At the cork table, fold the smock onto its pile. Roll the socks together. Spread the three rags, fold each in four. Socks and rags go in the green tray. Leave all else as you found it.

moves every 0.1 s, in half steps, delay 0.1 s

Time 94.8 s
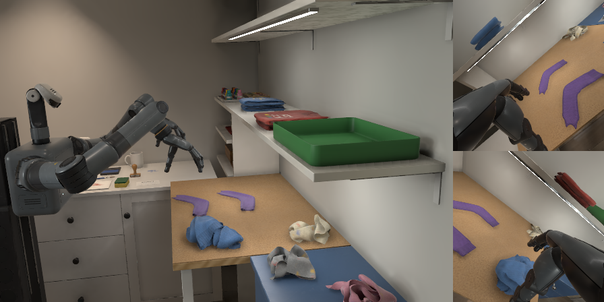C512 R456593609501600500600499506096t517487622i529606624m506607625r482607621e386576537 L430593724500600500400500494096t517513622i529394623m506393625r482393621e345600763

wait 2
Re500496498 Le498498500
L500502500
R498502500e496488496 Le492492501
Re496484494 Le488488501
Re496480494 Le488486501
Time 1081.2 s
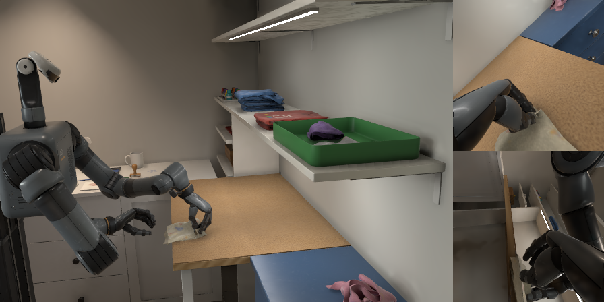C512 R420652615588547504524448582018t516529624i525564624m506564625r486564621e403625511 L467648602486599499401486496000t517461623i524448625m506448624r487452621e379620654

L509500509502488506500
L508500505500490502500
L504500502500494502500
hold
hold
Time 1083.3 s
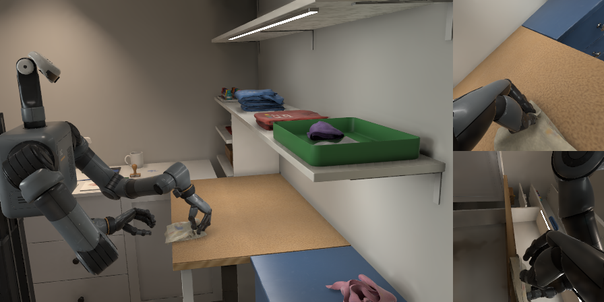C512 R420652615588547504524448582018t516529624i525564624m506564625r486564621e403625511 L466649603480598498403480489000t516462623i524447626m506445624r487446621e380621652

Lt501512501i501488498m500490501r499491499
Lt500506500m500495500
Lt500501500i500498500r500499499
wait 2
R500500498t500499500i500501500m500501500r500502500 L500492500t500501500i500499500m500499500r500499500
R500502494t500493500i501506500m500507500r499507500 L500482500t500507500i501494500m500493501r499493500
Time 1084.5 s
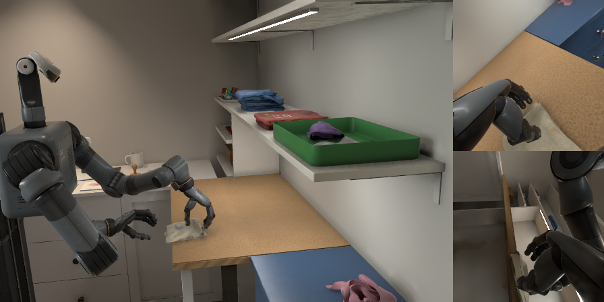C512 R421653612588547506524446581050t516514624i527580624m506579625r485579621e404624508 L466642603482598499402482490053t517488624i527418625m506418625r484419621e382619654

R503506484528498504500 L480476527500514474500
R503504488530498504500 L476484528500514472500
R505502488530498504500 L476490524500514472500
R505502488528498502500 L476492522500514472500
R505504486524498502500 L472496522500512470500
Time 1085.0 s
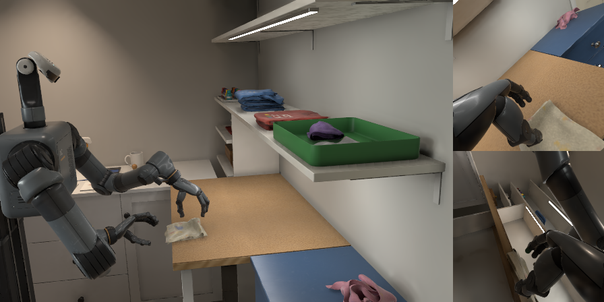C512 R422654608586547520525427564060t516509624i527585624m506585625r484585621e404624502 L461635610506600499400506503059t517491624i527415625m506415625r484415621e367619664

R505504486522498503500e507496492 L466502522498510470500
R505504488522498503500 L463508520496510470500
R507504488520500501500 L459510519496510470500
R507504486518500501500 L455514517496510470500
R507504488518498501500 L453516515494508470500
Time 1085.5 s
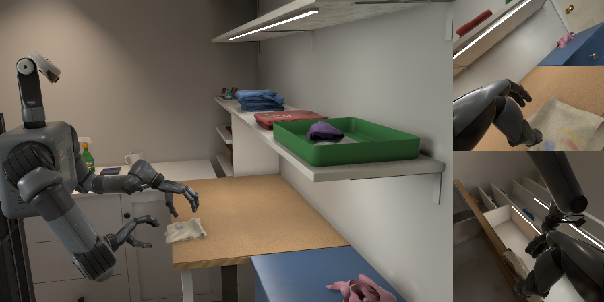C512 R423655605585543531525416548060t516509624i527585624m506585625r484585621e405623500 L453635615534594495407535512059t517491624i527415625m506415625r484415621e341618670

R507504488518498501500 L451520513494508470500
R507502490516498501500 L453522513494508470500
R507502490516498501500 L455524511494508470500
R509502491514500501500 L459526509494508470500
R509502493514500501500 L463528508492508469500
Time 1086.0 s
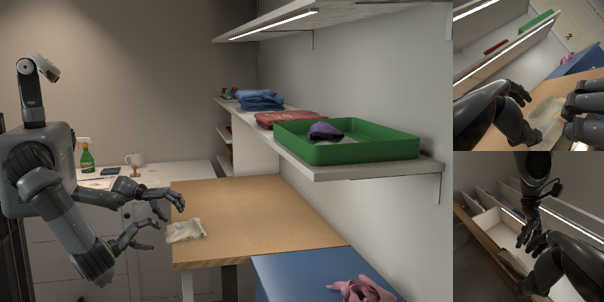C512 R424655603584539539526410535060t516509624i527585624m506585625r484585621e404623498 L442638618557581488421558517059t517491624i527415625m506415625r484415621e310617658

R508502495514498501500 L470528506492508471500
R510500495512498501500 L474530506492508471500
R512500495512498501500 L478532506490508471500
R512500495512498501500 L478534504488508471500
R514498495512500501500 L480536503488508471500
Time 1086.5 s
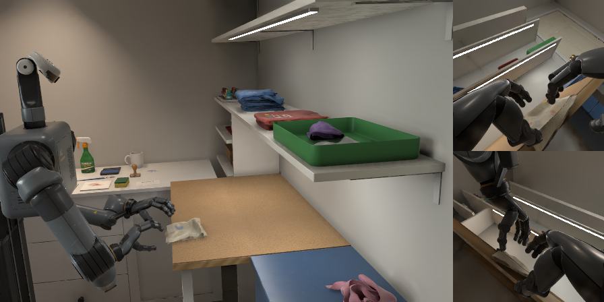C512 R427656601583534545526406522060t516509624i527585624m506585625r484585621e405623498 L433645620578558476444581517059t517491624i527415625m506415625r484415621e298619634

R516498497510500501500 L484536503490508471500
R516500499506500500500 L490536501492506473500
R518500499 L496534502491504479500
R514500501 L502526500495502488500
R512502501 L506520500499500492500
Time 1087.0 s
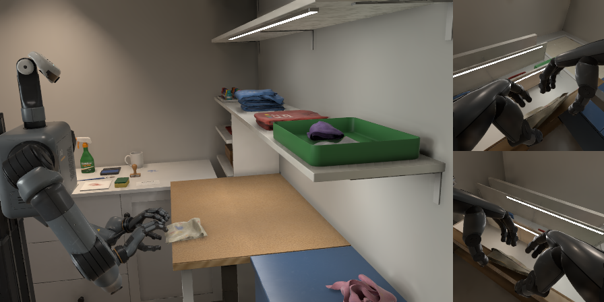C512 R432655601582531548526405516060t516509624i527585624m506585625r484585621e405622498 L430654621588534467468594512059t517491624i527415625m506415625r484415621e304625628

L504510500498500496500
L502502500
hold
hold
R502500500
R506500500
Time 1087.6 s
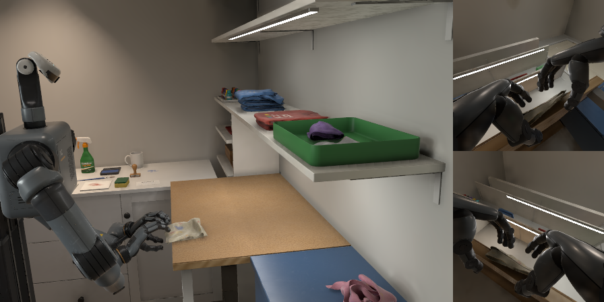C512 R433655601582531548526405516060t516509624i527585624m506585625r484585621e406622498 L431657621589530467472595511059t517491624i527415625m506415625r484415621e307626627

R510500499
R510500499
R512500501e510492503
R512500501
R510502501502498500500
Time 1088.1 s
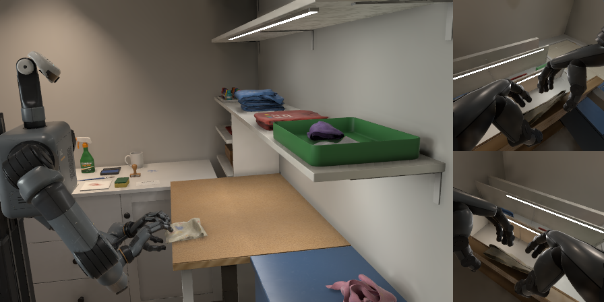C512 R436655601582531548526405516060t516509624i527585624m506585625r484585621e407621499 L431657621589530467472595511059t517491624i527415625m506415625r484415621e307626627

R510502501
R512500499
R512502499
R510504501
R510502501
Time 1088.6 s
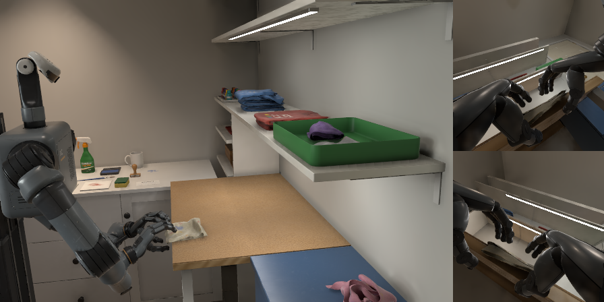C512 R439656601582530549526405515060t516509624i527585624m506585625r484585621e408620499 L431657621589530467472595511059t517491624i527415625m506415625r484415621e307626627

R510502501
R510506501
R508508501
R506508500
R504508500
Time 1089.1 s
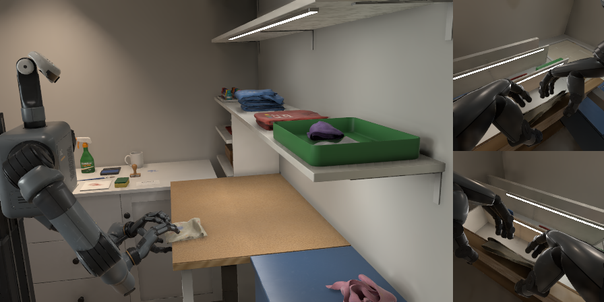C512 R442658601582530549526405515060t516509624i527585624m506585625r484585621e408620500 L431657621589530467472595511059t517491624i527415625m506415625r484415621e307626627

R500510500
R500510500
R500510500
R500510500
hold
